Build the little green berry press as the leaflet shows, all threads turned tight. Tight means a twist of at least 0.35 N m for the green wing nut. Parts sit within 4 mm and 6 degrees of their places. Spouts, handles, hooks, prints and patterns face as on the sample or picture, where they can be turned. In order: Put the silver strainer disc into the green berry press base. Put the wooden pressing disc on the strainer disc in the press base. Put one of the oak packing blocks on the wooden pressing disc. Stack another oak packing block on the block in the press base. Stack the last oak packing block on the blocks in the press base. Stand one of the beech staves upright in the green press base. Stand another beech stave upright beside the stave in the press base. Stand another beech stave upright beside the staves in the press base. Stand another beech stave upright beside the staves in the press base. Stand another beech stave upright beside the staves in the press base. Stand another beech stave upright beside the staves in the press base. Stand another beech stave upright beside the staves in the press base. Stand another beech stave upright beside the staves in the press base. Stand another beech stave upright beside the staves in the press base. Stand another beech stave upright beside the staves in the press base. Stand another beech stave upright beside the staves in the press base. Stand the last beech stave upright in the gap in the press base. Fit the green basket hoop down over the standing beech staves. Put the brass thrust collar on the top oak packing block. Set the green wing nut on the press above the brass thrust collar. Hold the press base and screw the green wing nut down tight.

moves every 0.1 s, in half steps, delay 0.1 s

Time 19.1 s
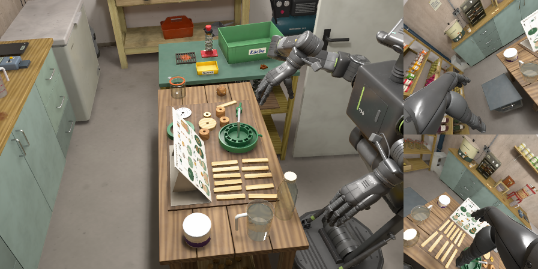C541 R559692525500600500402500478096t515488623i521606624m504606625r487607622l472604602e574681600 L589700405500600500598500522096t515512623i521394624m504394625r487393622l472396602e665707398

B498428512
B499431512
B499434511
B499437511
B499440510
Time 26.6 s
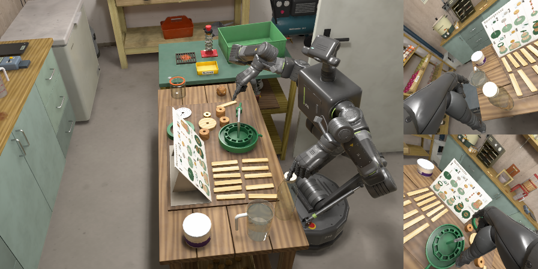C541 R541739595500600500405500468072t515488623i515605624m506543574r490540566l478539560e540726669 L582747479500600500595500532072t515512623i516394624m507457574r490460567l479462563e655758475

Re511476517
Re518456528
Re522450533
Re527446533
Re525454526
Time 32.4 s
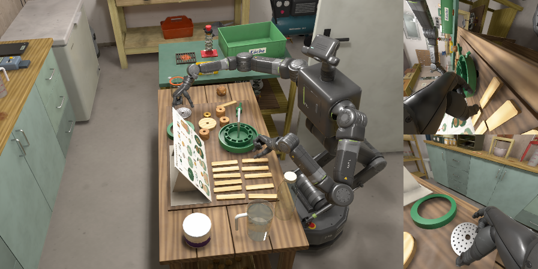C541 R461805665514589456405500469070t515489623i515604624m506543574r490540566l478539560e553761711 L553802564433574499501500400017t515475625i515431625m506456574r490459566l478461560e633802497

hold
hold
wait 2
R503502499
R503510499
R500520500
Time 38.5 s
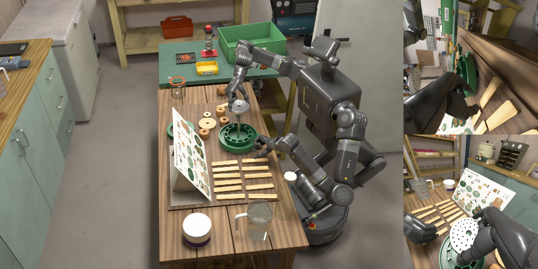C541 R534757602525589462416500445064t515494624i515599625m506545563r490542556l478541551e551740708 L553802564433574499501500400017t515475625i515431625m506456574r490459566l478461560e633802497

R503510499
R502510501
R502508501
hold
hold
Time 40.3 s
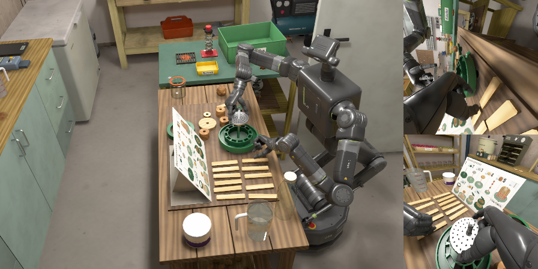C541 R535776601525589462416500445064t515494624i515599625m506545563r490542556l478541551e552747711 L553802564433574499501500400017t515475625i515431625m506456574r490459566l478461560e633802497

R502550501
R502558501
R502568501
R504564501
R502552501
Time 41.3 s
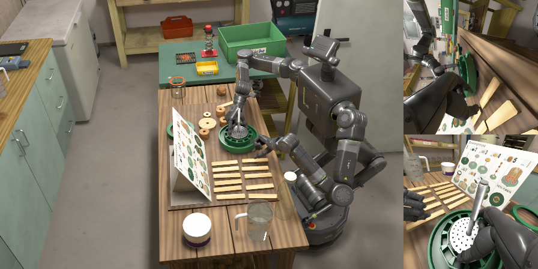C541 R535798601525589462416500445064t515494624i515599625m506545563r490542556l478541551e553757712 L553801564433574499501500400017t515475625i515431625m506456574r490459566l478461560e633802497

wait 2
R503498499t500511502i500488502
Rt499500500i499500500
Rt500499500i500501500
Rt500499500i500502500
R502500501t500497500i500503500
Rt500497499i500503499
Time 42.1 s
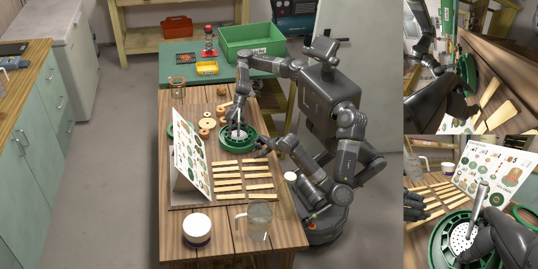C541 R535797601525589462416500445067t515491624i515602625m506545563r490542556l478541551e553757712 L553802564433574499501500400017t515475625i515431625m506456574r490459566l478461560e633802497

Rt500496499i500504499m500499504r500500503l500499503
Rt500497499i501505498m500498507r500499504
Rt500499500i501506498m500498508r500497505l501498506
Rm500499507r500499505
Rt500501500i500505498m500500505r500500504l500500503
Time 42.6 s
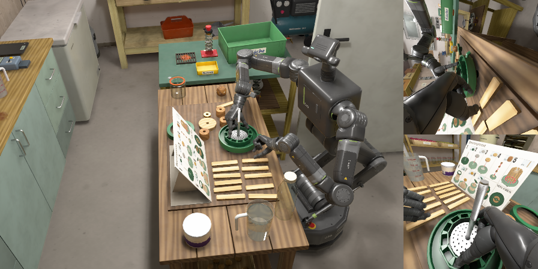C541 R535798601525589462416500446071t515488623i516603625m506543570r490540561l478540555e553757712 L553802564433574499501500400017t515475625i515431625m506456574r490459566l478461560e633802497

Rr500501503l500500502
R501494503i499501500r500500502l500500502
R498488506r500500502e502486505
R490478517
R477468534
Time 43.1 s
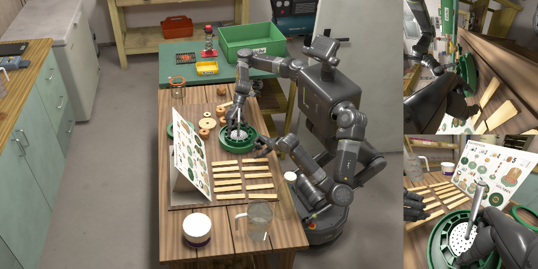C541 R534797602525589462416500445071t515489623i515605624m506543574r490540565l478539559e553757712 L553801564433574499501500400017t515475625i515431625m506456574r490459566l478461560e633802497

R460468554
R442478567i500499500
R428494572
R419508573
R413516571502500501500
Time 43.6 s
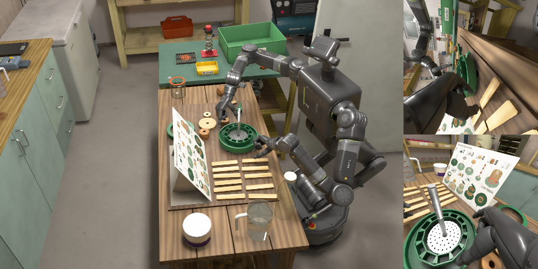C541 R521792617525589462416500446070t515489623i515604624m506543574r490540566l478539559e560753720 L553802564433574499501500400017t515475625i515431625m506456574r490459566l478461560e633802497

R411520570
R413522567
R421526561
R438526548501500503500e494504494
R458522534
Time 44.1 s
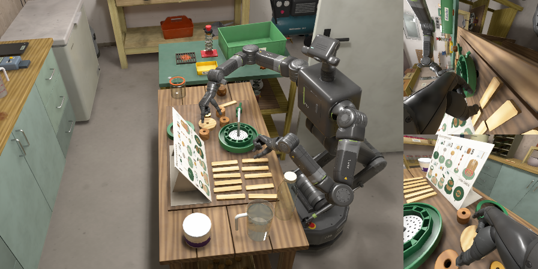C541 R500798634525589462416500445070t515489623i515604624m506543574r490540566l478539559e562756722 L552802564433574499501500400017t515475625i515431625m506456574r490459566l478461560e633802497

R477512517
R494506506
R500500500
hold
hold
hold
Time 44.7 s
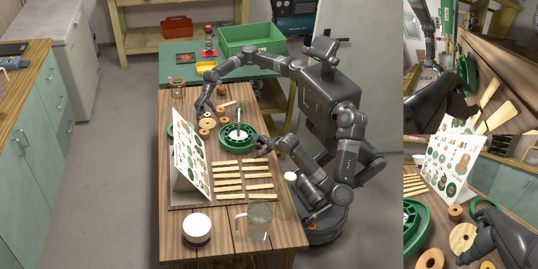C541 R495801637524590463416500446070t515489623i515604624m506543574r490540566l478539559e561756721 L553802564433574499501500400017t515475625i515431625m506456574r490459566l478461560e633802497

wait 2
R503504499
R503510499
R503522499
R503528499
R503532499
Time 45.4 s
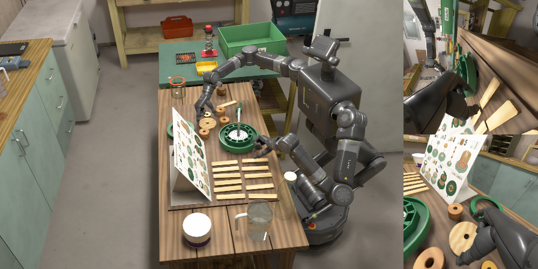C541 R495804637524590463416500445070t515489623i515604624m506543574r490540566l478539559e561757721 L553802564433574499501500400017t515475625i515431625m506456574r490459566l478461560e633802497

R503530499
R503520499
R503512499
hold
hold
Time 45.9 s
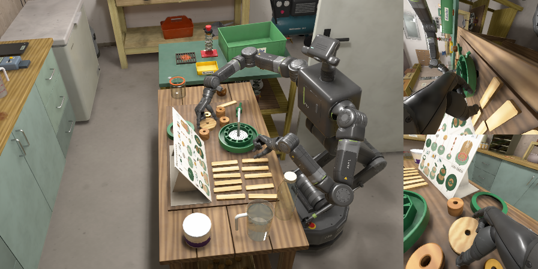C541 R495810637524590463416500446070t515489623i515604624m506543574r490540566l478539559e561759721 L553802564433574499501500400017t515475625i515431625m506456574r490459566l478461560e633802497

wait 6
Rt500510502i500489502
hold
Rt500507501i500491501
Rt500510502i500491502
Rt500518503i501483503m500500497r500500497l501500498
Rt500526503i501476503
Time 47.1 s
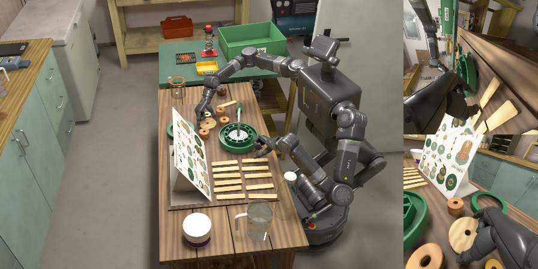C541 R495810637524590463416500446065t515492624i515600624m506543574r490540566l478539559e561759721 L553802564433574499501500400017t515475625i515431625m506456574r490459566l478461560e633802497

R503494499t500525503m500500497r500500497l501501497
R503486499t500524502m500500497r500500497
R505468498m500500497l500500498
R508444494m500500497r500500497l500500498
R518422485
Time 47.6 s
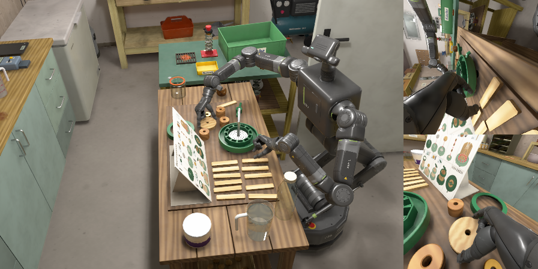C541 R495808637524590463416500446063t514494624i515600625m506543569r490540561l479540556e561758721 L552802564433574499501500400017t515475625i515431625m506456574r490459566l478461560e633802497

R528406474t502523502m500500497r500501497l500501498
R540400465e497466501
R550400456
R555400452m500501498r500501498l500501498
R559398449
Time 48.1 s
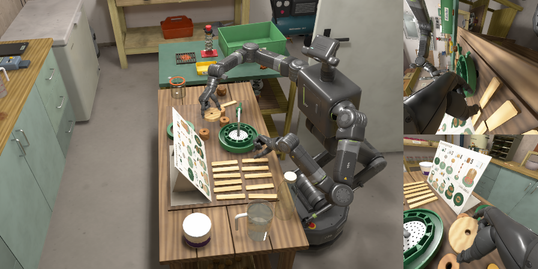C541 R504784629524590463416500446063t515494624i515600625m506543565r490541558l479541553e561750721 L553802564433574499501500400017t515475625i515431625m506456574r490459566l478461560e633802497

R558400451
R558402451m500501499r499501499
R559404449e478458471
R561408447
R565422442
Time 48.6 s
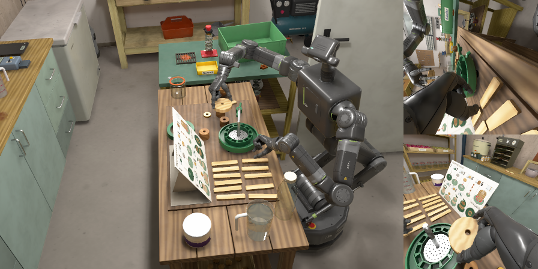C541 R516763618524590463416500446064t515494624i515600625m506545563r490542556l478542551e557744717 L553802564433574499501500400017t515475625i515431625m506456574r490459566l478461560e633802497

R571448438
R568470441
R557496452
R539510469
R520514486
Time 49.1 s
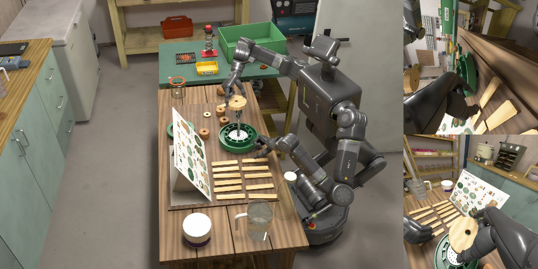C541 R532752604524590463416500446064t515494624i515600625m506545563r490543556l478542551e552737709 L553802564433574499501500400017t515475625i515431625m506456574r490459566l478461560e634802498

R506510496500500500500
R502504501
hold
hold
hold
hold
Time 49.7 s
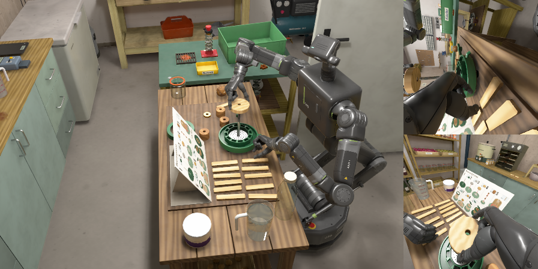C541 R534754602524590463416500446064t515494624i515600625m506545563r490543556l478542551e551737708 L553802564433574499501500400017t515475625i515431625m506456574r490459566l478461560e634802497

hold
hold
R502498501
hold
R502500501
hold
R502498501
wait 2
R502500501
R504504501
R504508501
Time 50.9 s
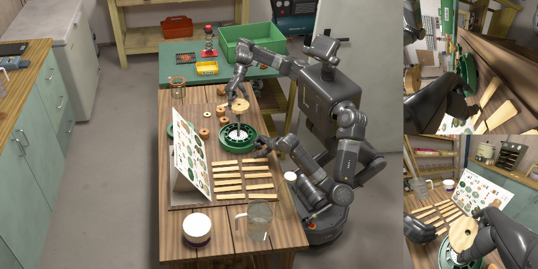C541 R534754602524590463416500446064t515494624i515600625m506545563r490543556l478542551e551737708 L553802564433574499501500400017t515475625i515431625m506456574r490459566l478461560e634802497

R504508501
R502508501e503496503
R503506499
R503504499
hold
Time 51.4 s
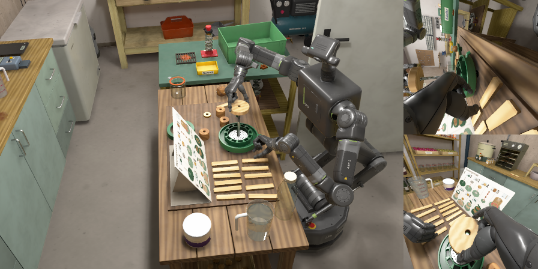C541 R534757602524590463416500446064t515494624i515600625m506545563r490543556l478542551e552737709 L553802564433574499501500400017t515475625i515431625m506456574r490459566l478461560e633802497

R502500501
hold
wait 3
R502504501
R502516501
R504534501
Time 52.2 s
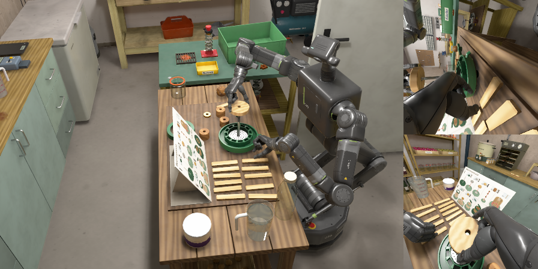C541 R534758602524590463416500446064t515494624i515600625m506545563r490543556l478542551e552738709 L553802564433574499501500400017t515475625i515431625m506456574r490459566l478461560e633802497

R504548501
R502558501
R502558501
R502552501
R503546499
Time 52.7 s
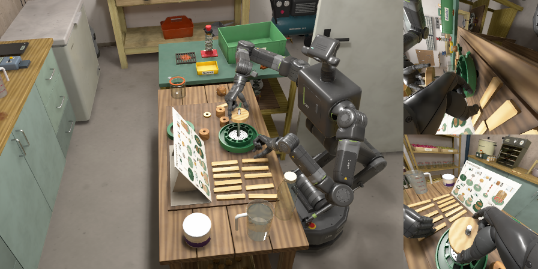C541 R534770602524590463416500446064t515494624i515600625m506545563r490543556l478542551e552743711 L553802564433574499501500400017t515475625i515431625m506456574r490459566l478461560e633802497

R503548499
R502556501
R502566501e503522503
R502572501
R502568501
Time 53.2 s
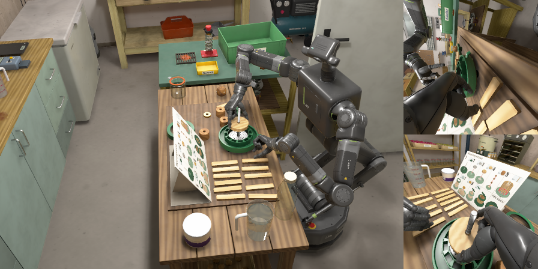C541 R534786602524590463416500445064t515494624i515600625m506545563r490543556l478542551e553750712 L553801564433574499501500400017t515475625i515431625m506456574r490459566l478461560e633802497

R502558501
R502536501
R502518501
hold
hold
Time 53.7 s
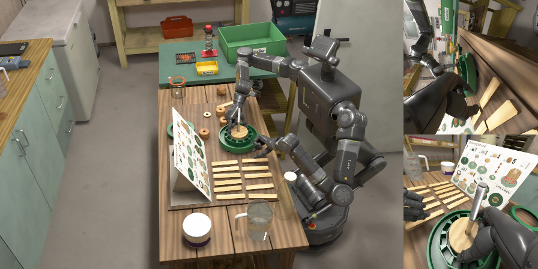C541 R534797602524590463416500445064t515494624i515600625m506545563r490543556l478542551e553754712 L553802564433574499501500400017t515475625i515431625m506456574r490459566l478461560e633802497

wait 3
Rt501511502i500488502
Rt500499500i500499500
Ri500501500
Rt500499500i500502500
Rt500498500i500502500
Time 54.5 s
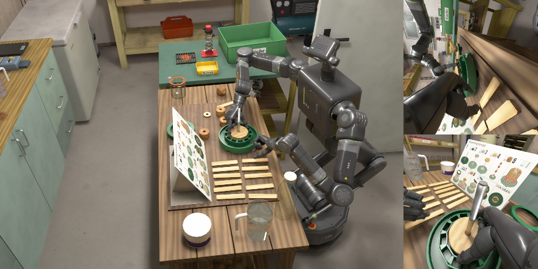C541 R534797602524590463416500446066t515492624i515601625m506545563r490543556l478542551e553755712 L553802564433574499501500400017t515475625i515431625m506456574r490459566l478461560e633802497

Rt500496499i500504499m500499504r500498503l500500502
Rm500498507r500498506l501498505
Rm500498508r500498506l500499503
Rm500500506r500500503l501498505
Rm500500504r500500502
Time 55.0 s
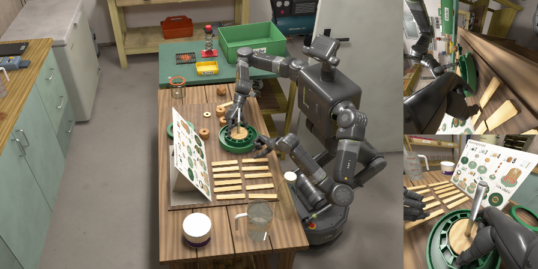C541 R534797602524590463416500446070t515489623i515605624m506543570r490540561l478540555e553755712 L553802564433574499501500400017t515475625i515431625m506456574r490459566l478461560e633802497

Rr500500502
Rm500500502r500500502l500500502
Rr500500502
Rr500500502
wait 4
R501496503
R498490506
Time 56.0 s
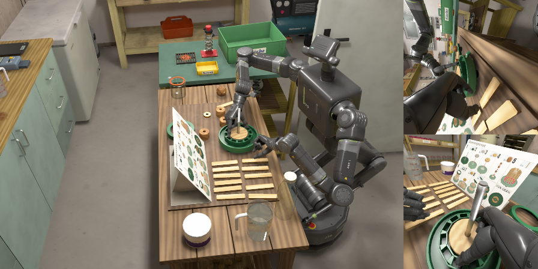C541 R534797602524590463416500446071t515488623i515605624m506543574r490540566l478539559e553755712 L553802564433574499501500400017t515475625i515431625m506456574r490459566l478461560e633802497

R490480516
R479470529
R462468540
R442470543
R421482536
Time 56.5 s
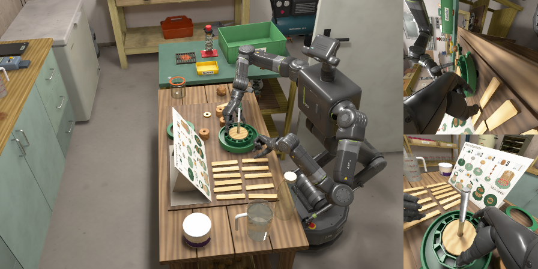C541 R530793607524590463416500446071t515488623i515605624m506543574r490540566l478539559e556752716 L553801564433574499501500400017t515475625i515431625m506456574r490459566l478461560e633802497

R405492523e491494490
R394500511e478498473
R390504503e472502465
R399508502
R410518502
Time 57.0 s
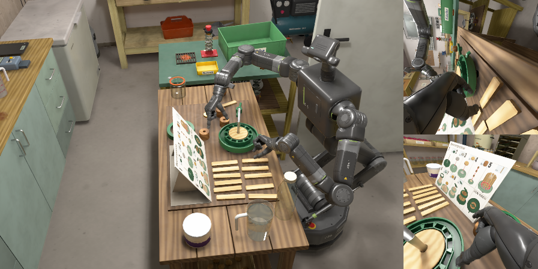C541 R506791613525590463416500445071t515488623i515605624m506543574r490540566l478539559e554752713 L552801564433574499501500400017t515475625i515431625m506456574r490459566l478461560e633802497

R434520502
R458522500
R480514501
R494506500
hold
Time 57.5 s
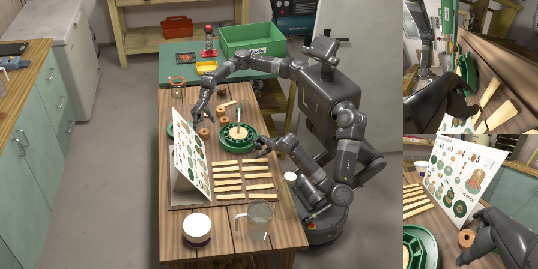C541 R491796613524590463416500445071t515488623i515605624m506543574r490540566l478539559e549755706 L552802564433574499501500400017t515475625i515431625m506456574r490459566l478461560e633802497

hold
hold
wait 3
R502500501t500506501i500494501
R503502499t500512501i500488501
R503506499t500515501i500484501
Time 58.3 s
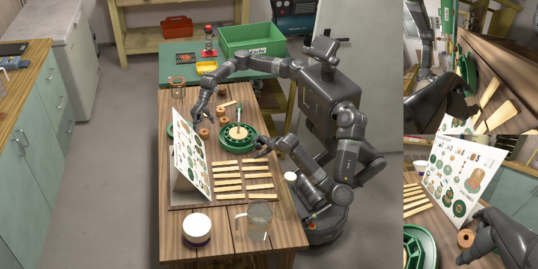C541 R491796613524590463416500446066t515492624i515601625m506543574r490540566l478539559e549755706 L553802564433574499501500400017t515475625i515431625m506456574r490459566l478461560e633802497

R503510499t500513500i500487500
R502514501t500504500i500496500
R502516501t500511500i501489500m500500498r500500498l501500499
R503516499t500503500i500499500m499500500r500500501l501500500
R503516499m500500501r500500501
